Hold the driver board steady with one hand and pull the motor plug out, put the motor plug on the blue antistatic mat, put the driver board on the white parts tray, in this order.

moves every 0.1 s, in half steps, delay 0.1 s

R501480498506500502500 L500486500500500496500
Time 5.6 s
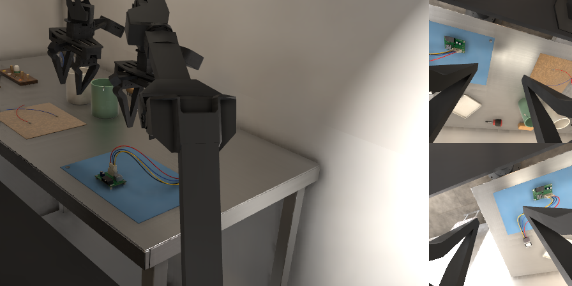C524 R475587453500600499428501570066 L433587500499600500428499570066

R500476496508496503500 L498484503500502493500
R500468493512492503497 L496478507500506488500
R500466493517484503500 L496478507501514484500
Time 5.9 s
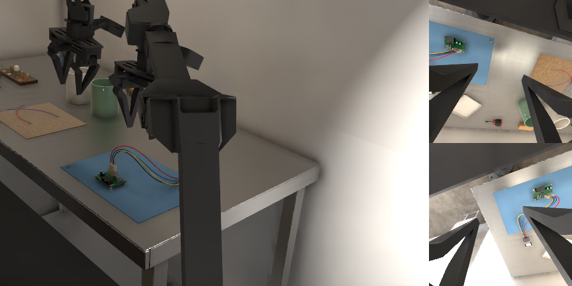C524 R475587453500600499428501570066 L433587500499600500428499570066

R498460492522478502496 L495478508501520479500
R495460492527468503500 L496480507500528474500
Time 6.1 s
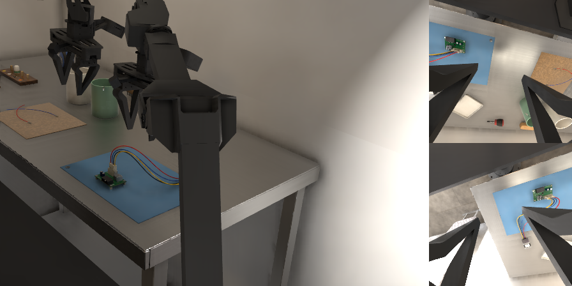C524 R475588454500600500426500567063 L433587501500600500431500572066

R493468496528460504497 L497486505499534471500
R490476496530454505500 L500492504499542468500
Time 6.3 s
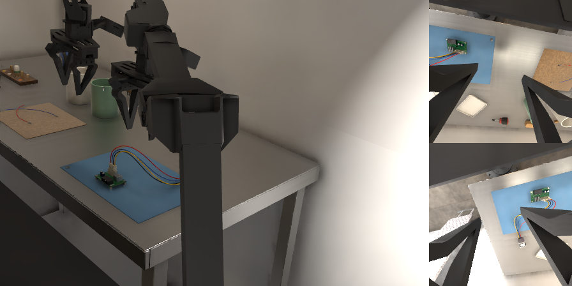C524 R475588454500600504421498562059 L433587501504600500436503577066

R489480498531450503496 L501496506498546466500
R487482499533448504500 L502498508499550464500
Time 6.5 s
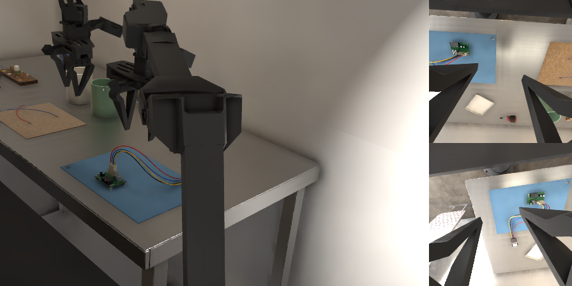C524 R474588454499600509414495551056 L434588501510599498445507583066

R483482497533446504496 L501498510500550462500
R484482499533446507500 L501498510500550462500
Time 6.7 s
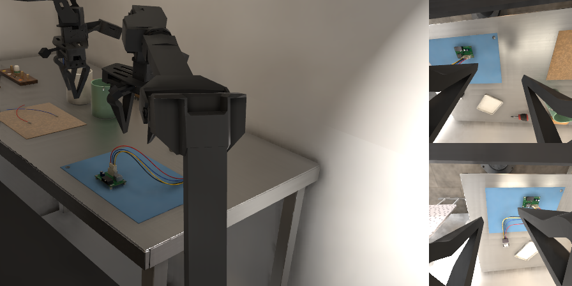C524 R473590454497599515408492538052 L434590501517598496458511590066

R487482501533446507496 L502500508500550462500
R489482503533446507500 L503500507500550462500
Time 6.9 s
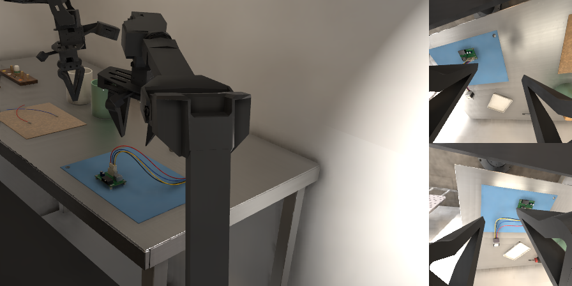C524 R472591455494598521403490524048 L435591502524597493473514595066

R492482502533448504496 L503500507500550462500
R490482501533448504500 L503498507500550462500
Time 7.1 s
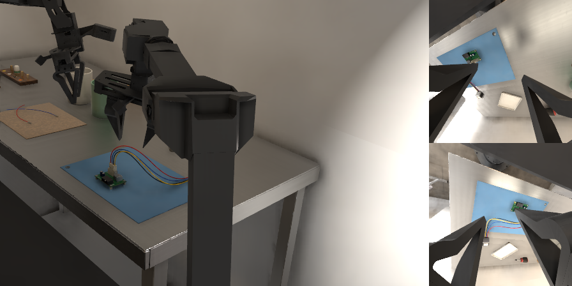C524 R470592455490596526401488508044 L435593503531594488488516598066

R487482501533448504496 L502498508499550464500
R487482501533448504500 L505498508501550465500
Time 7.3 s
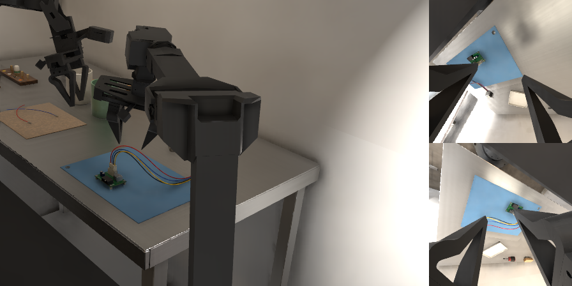C524 R470594456486594530401488492040 L436594503536592483504516599066

R486482503532448506496 L506502509500550467500
R488482504532448506500 L506510509499550468500
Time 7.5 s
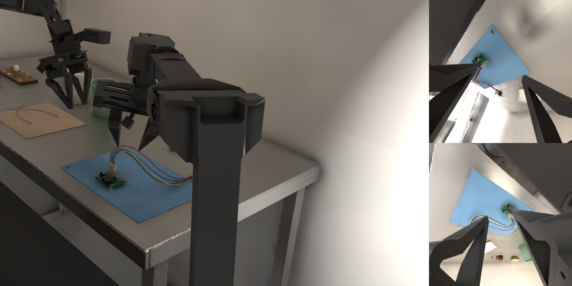C524 R468595456481592534403489476036 L436596504540589477520516597066

R488484504532448506497 L506518509498548470500
R489492507532450506500 L506526506495548473500
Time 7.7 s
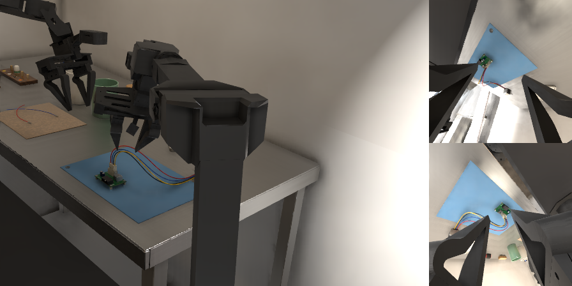C524 R467597457475590536408490461032 L437597504543585471536513593066

R487504509529454506500 L504530505494548475500
R488520519528462508500 L508528503494546475500
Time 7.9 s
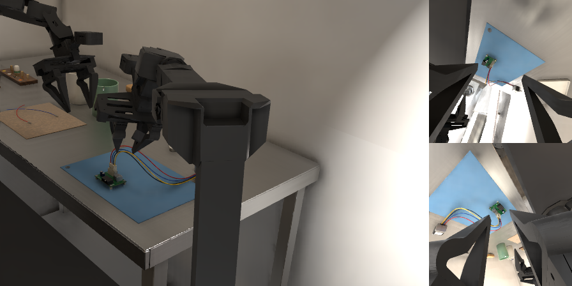C524 R466598457470588537415493448029 L437599504545582464550510586066

R492540528528472513500 L515528498494540475500
R495554537524484515500 L532534480495530478500
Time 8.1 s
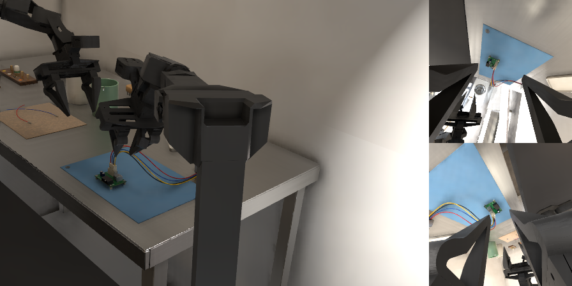C524 R465600458464585539423496437029 L437601505545578458562507578066

R502562542520494517500 L547546456493520481500
R504552538515500517500 L561550441492512483500
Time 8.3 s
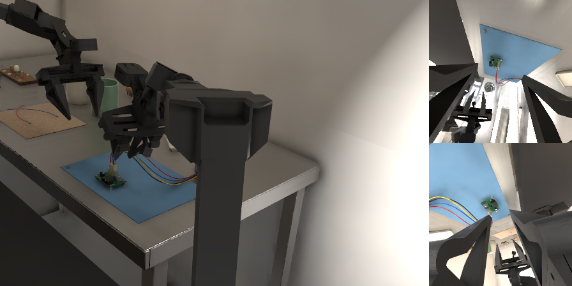C524 R464604460458580542428499431029 L439603504546575452570503571066

R507538530512504515500 L572546434491506485500
R508524521510504511500 L573540437492502486500
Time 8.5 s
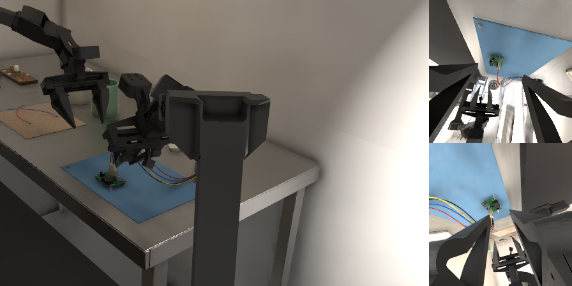C524 R464609463454577545429499430029 L443607500547572449573501568066

L567534443493500489500
L556524453495500490500
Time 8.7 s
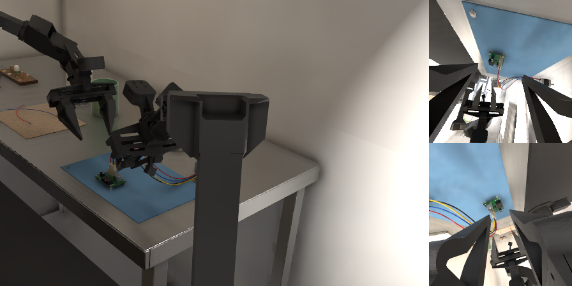C524 R465612465452574547428499430029 L448612495548569446574501567066

L544514464
L531506477497500493500
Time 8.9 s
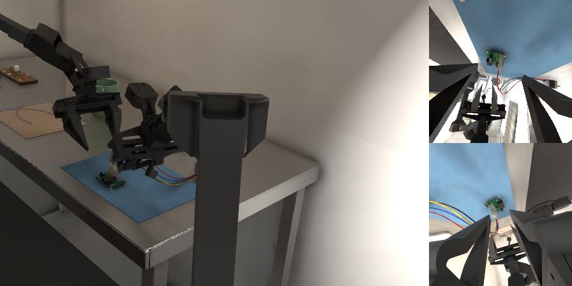C524 R465613466452573548428499431029 L452615491549568445574500567066

L523496486
hold
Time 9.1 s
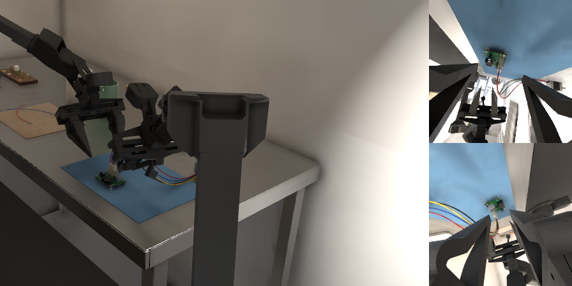C524 R465613466452573548428498431029 L454617489550567445574501567066

hold
hold
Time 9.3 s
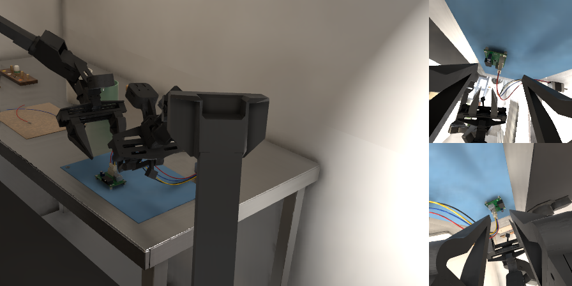C524 R465613466452573548428498431029 L454617488550567444574501567066

L510486499
L504486493499498494500
L499488487499496494500
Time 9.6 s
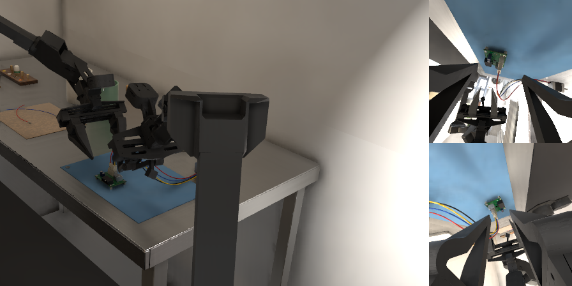C524 R465613466452573548428498431029 L454617488550567444574501567066

L497490479498490492500
L495494473499486490497
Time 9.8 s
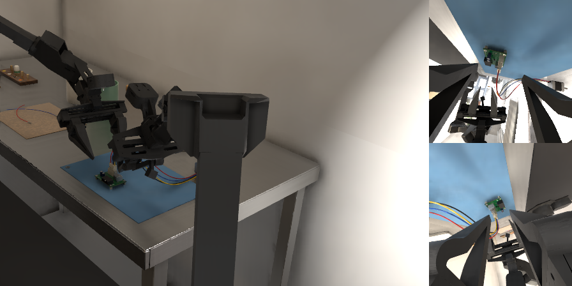C524 R465613466452573548428498431029 L455617488550566445574501568066

L500504469501484491500
L506514468500484493496
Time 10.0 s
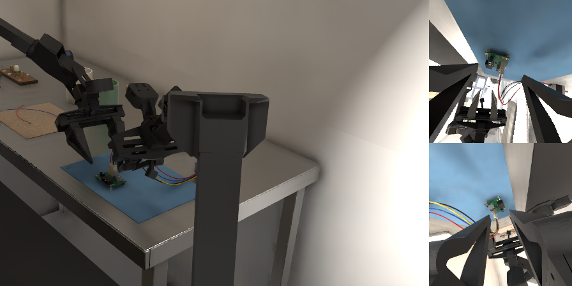C524 R465613466452573548428498431029 L454620486552566446572501570063

L515516472
L525514475500494493500
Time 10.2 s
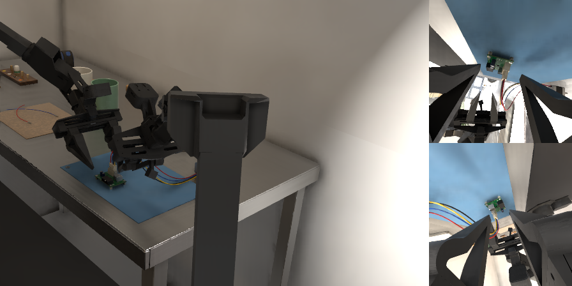C524 R465613466452573548428498431029 L454621484555565448569500573059

L525514483
R500494504 L520508487
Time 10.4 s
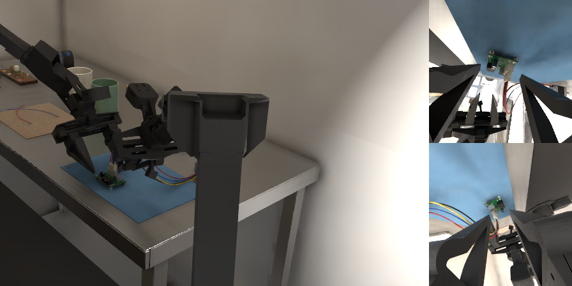C524 R465613466452573548428498431029 L456623482557564449567499574059

R491488514505498503500
R481486523510492504500 L515490495500498496469
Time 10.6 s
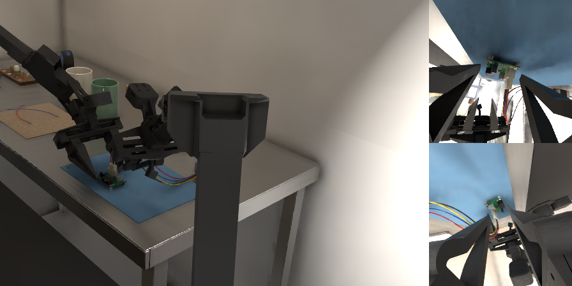C524 R465613466452573548428498431029 L456625481557565450567499574059

R469490535516488501500
R462498545522488499500
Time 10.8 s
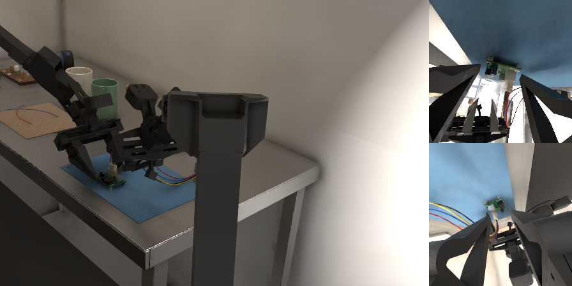C524 R465613466451573548429499430029 L457625480557565450567499574057

R464506553522490499500
R470508559521492501500
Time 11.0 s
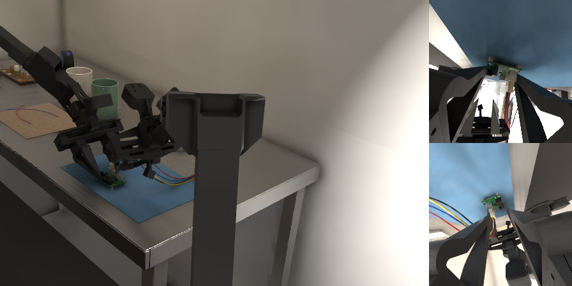C524 R462614469450571549432502427029 L457625480557565450567499575039

R483504560517496503500
R494500555515498507500 L510486499
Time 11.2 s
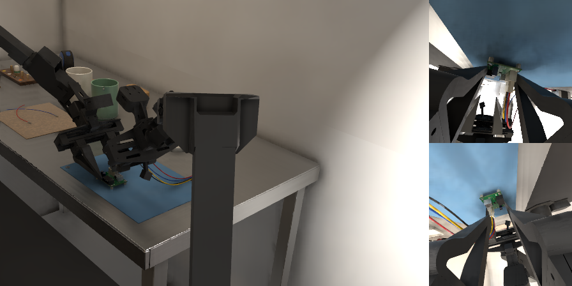C524 R460616473449569551434506425029 L457625480557565450567499575039

R498494544
R502490534507500507500
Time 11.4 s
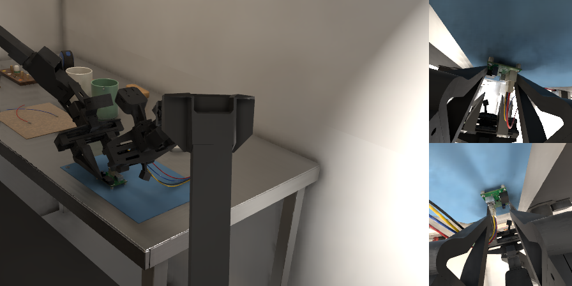C524 R459618476447567552435508424029 L457625480557565450567499575039

hold
R499482516
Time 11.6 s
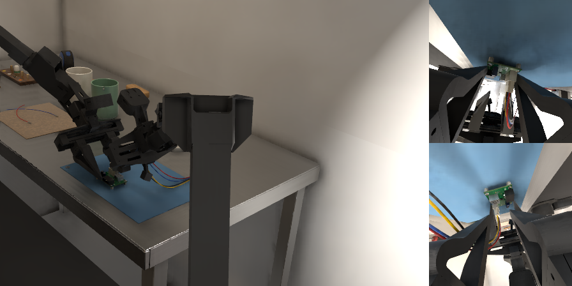C524 R459618479447566553435508424029 L457625480557565450567499575039

hold
hold
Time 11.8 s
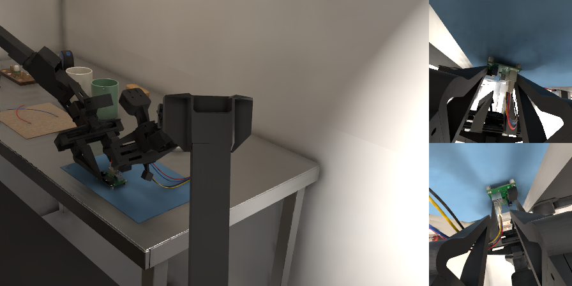C524 R459619480446565553435508425029 L457625480557565450567499575039

hold
R491486514503500502496
R484488518503500502492
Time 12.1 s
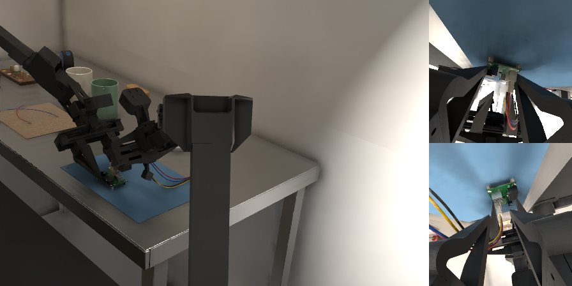C524 R459619480446565553435508424029 L457625480557565450567499575039

R478492524
R472494525
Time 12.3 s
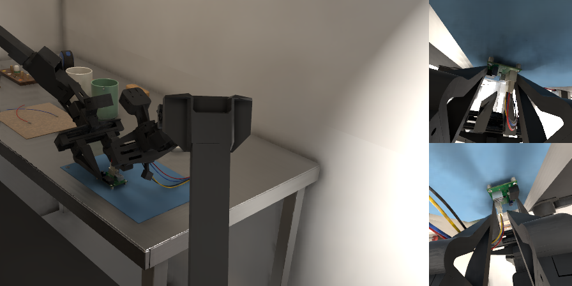C524 R459619481446565553435508425021 L457625480557565450567498575039

R477492526506502502500
R481490523
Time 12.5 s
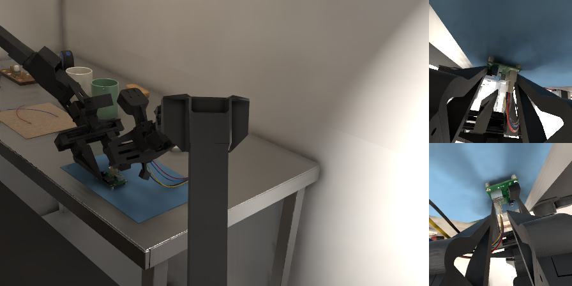C524 R458620482446565553435507424021 L457625480557565450567498575039

hold
hold
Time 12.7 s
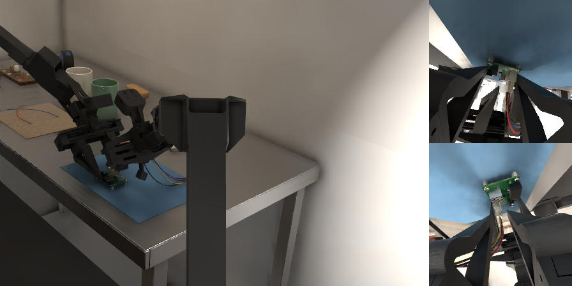C524 R456620483446565553435507425021 L457625480557565450567498575039

hold
R495482508504500500479
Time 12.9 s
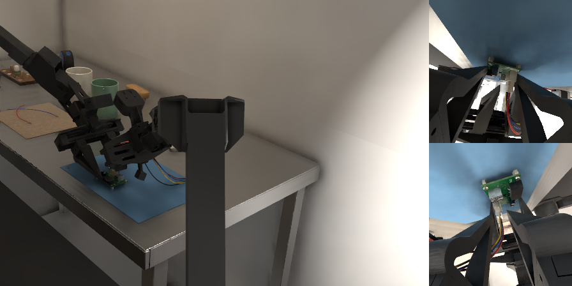C524 R456621484446565554434508425021 L457625480558565450566499575039

hold
hold
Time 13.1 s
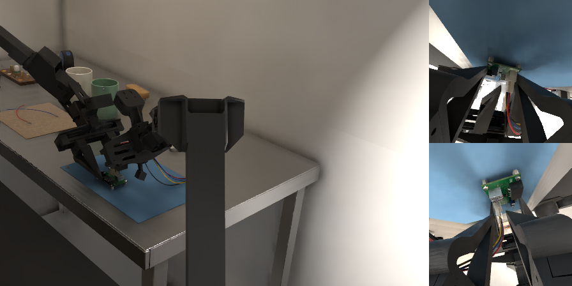C524 R456621484446565554434508425005 L457625480558565450566499575039

hold
hold
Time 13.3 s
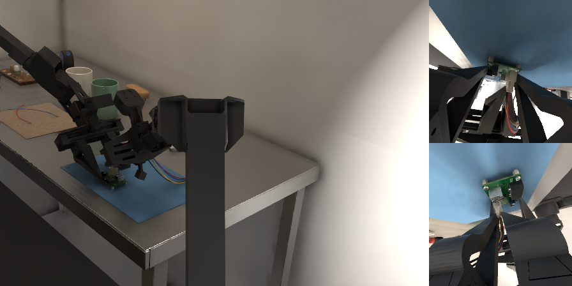C524 R456621484447565554434508425005 L457625480558565450566499575039

hold
R491472506505498503500 L506500499500500500500
R491458506506496506500 L501514498500500504500
R489432507509496508500 L497526498500502507500
R489406507514496509500 L491536499501502510500
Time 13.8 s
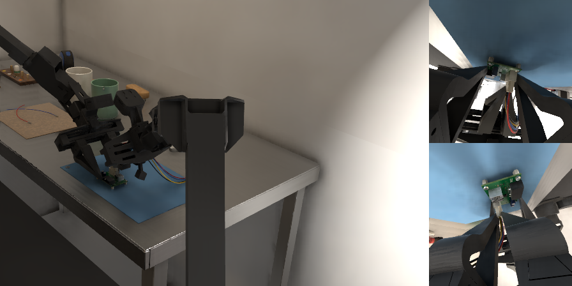C524 R456621484446565553435508425005 L457625480558565450566499575039

R489386510518498509500 L488544500503502511500
R490370512522500509500 L485550502
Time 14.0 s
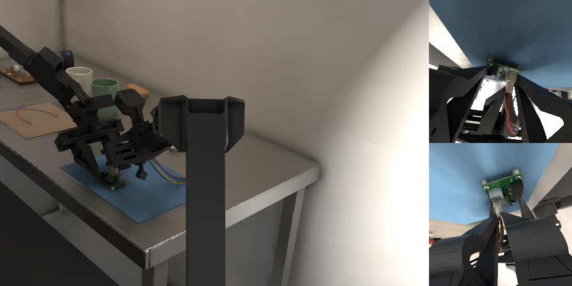C524 R456621484446566552436507424005 L457626480557565450566499575039

R490358515524502510500 L483554504503502514500
R489348517528502513500 L481556504
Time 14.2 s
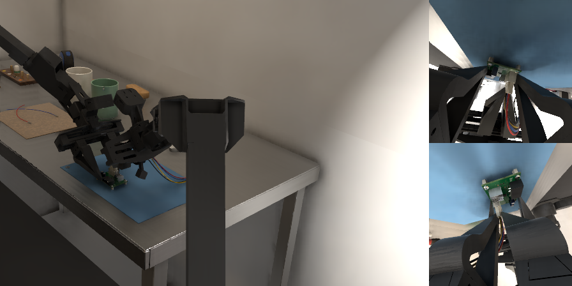C524 R456621483445566551436507423005 L457626480557565450567499575039

R490338520529502514500 L480558506
R490330520531502515500
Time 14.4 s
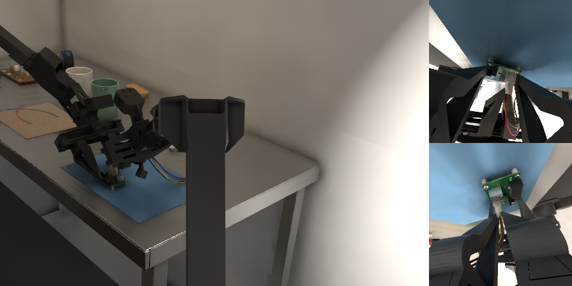C524 R456620484446566551436507423005 L457626480557565450567499575039

R491324518533502516500
R492322516
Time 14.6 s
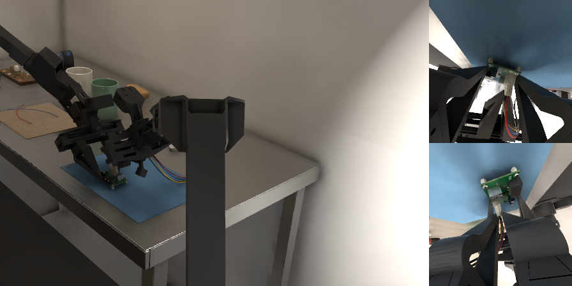C524 R456619484445566551436507423005 L457626480557565450566499575039

hold
R493326515
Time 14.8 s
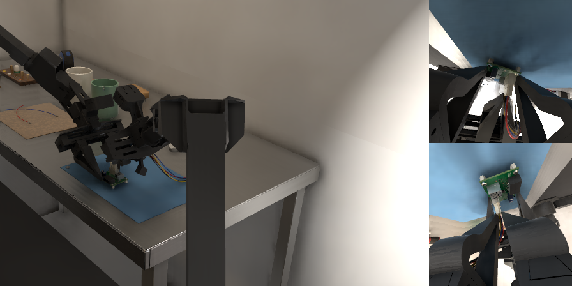C524 R456619484445566552436507423005 L457626480557565450566499575039

R493328515532504513500
hold
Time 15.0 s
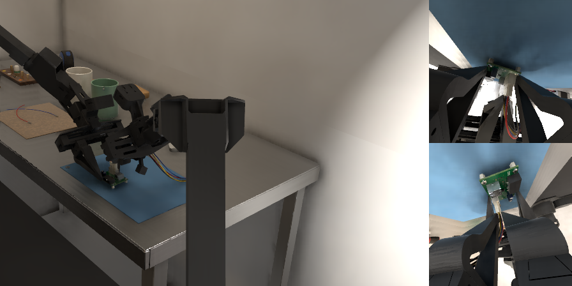C524 R456618484445566551436507423005 L457626480557565450566499575039

hold
hold
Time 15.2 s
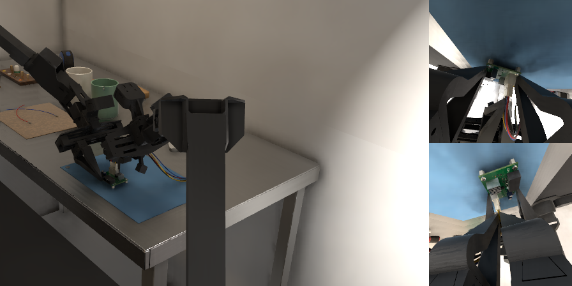C524 R455618485445565552436507423001 L457626480557565450566500575039

hold
hold
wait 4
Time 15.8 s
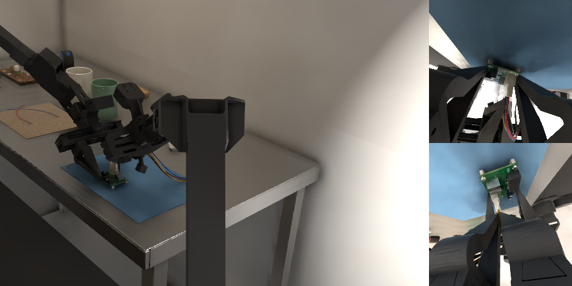C524 R455618485445566552436507423001 L457626480557565450566500575039

hold
hold
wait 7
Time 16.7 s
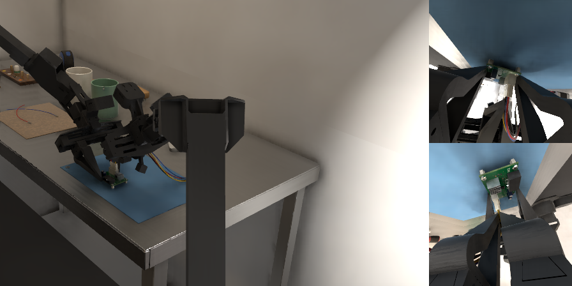C524 R455618485445566552436507423001 L457626481557565450566500575039

hold
hold
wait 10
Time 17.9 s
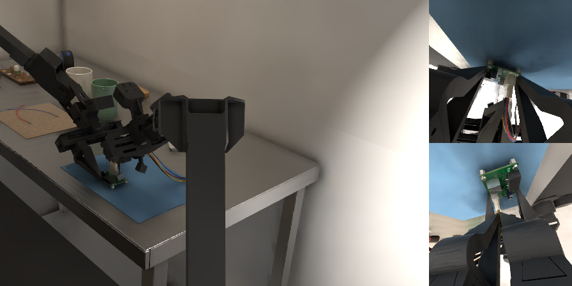C524 R455618485445566552436507423001 L457626481557565450566500575039

hold
hold
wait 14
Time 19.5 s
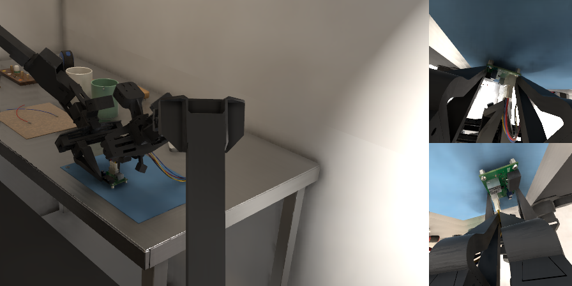C524 R455617485445565552436507423001 L457627481557565450566500575039

hold
hold
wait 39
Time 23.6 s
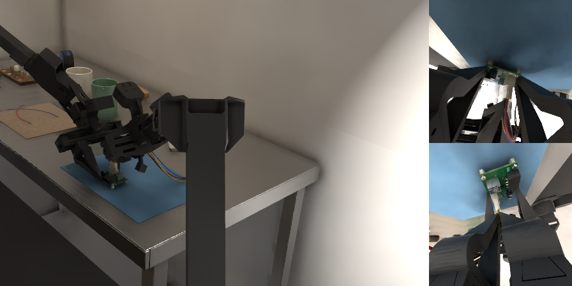C524 R455617485445565552436507423001 L457627481557565450566500575039

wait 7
R494360510525500513500 L485540498503502511500
R493386507519498512500 L489528495502502508500
R496430502511498509500 L493514496502502504500
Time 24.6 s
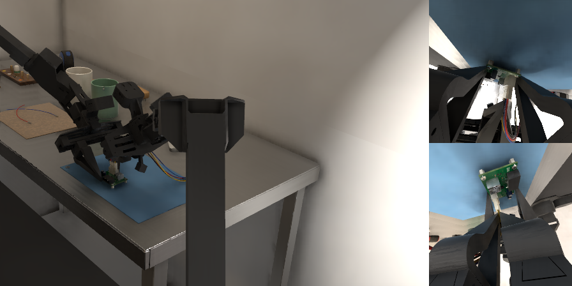C524 R455617485445566551437507423001 L457627481557565450566500575039

R499472502504500505519 L498502496502502501500
R499482502504500505500 L501496498
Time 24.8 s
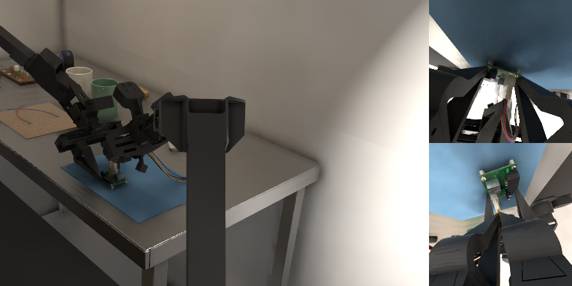C524 R455617484444566550438507422002 L457627480557565450566500575039

L503494499501500498500
R503482502506502502500
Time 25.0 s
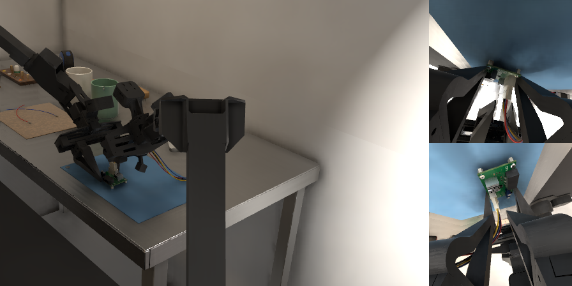C524 R455617484443565550438506422020 L457627480557565450566500575039

R506478502508506503500
R506478502509506501500
